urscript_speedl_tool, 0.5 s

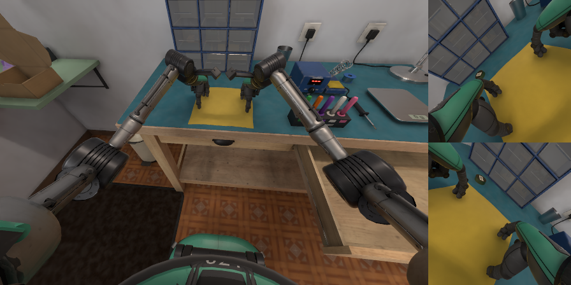R 129 375 503, 0 100 1, -3 -1 100, 69, tips 15 5 125, 23 89 125, 6 89 125, -10 40 66, -21 39 60. L -55 372 525, 1 100 2, -27 2 -96, 70, tips 15 -5 125, 23 -90 125, 6 -90 125, -10 -40 66, -21 -39 60. Base. Head 5 44. Camera 1273, -1 79 61, 100 1 0

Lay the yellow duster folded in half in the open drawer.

speedl(in_tool([0.001, 0.001, 0.008, 0.00, 0.00, 0.00]), a=5) # right
rq_move(78) # right
set_thumb([-0.001, 0.004, 0.000]) # right
set_index([0.000, -0.006, 0.000]) # right
set_middle([0.002, -0.006, 0.000]) # right
set_ring([0.000, 0.000, 0.000]) # right
set_little([0.000, 0.000, 0.000]) # right
speedl(in_tool([0.001, -0.001, 0.010, 0.00, 0.00, 0.00]), a=5) # left
rq_move(75) # left
set_thumb([0.001, -0.002, 0.000]) # left
set_index([0.000, 0.006, 0.000]) # left
set_middle([0.000, 0.006, 0.000]) # left
set_ring([0.000, 0.000, 0.000]) # left
set_little([0.000, 0.000, 0.000]) # left
set_base([0.000, 0.000, 0.000])
set_head([0.00, 0.00])
